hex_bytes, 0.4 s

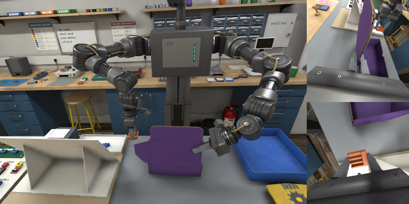R -128 554 702, 0 100 0, -4 0 -100, 51. L 145 497 521, -83 54 13, 15 0 99, 7. Base. Camera 673, -2 47 88, 100 5 0

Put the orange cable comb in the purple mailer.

CA4A6F8058007F5869939800800800800800800FFF800800800
